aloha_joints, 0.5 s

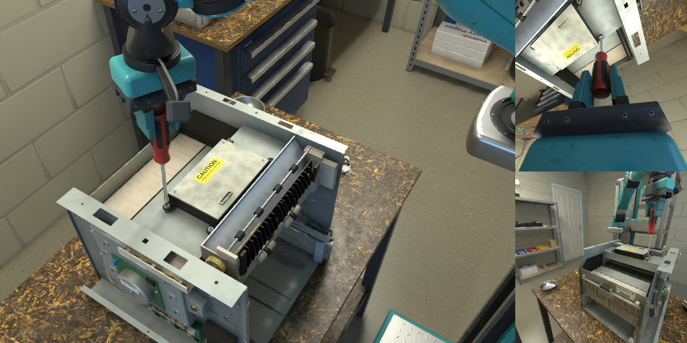R joints -43 48 54 0 74 -115, 672 319 498, 6 6 -100, 36 93 7, 27. Torso joints 904. Camera 278 664 941, 38 -57 -73, -83 -55 0
[-0.758, 0.833, 0.938, -0.003, 1.291, -2.016, 0.28, 0.904]

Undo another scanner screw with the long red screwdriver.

[-0.760, 0.818, 0.970, 0.000, 1.276, -0.869, 0.18, 0.904]
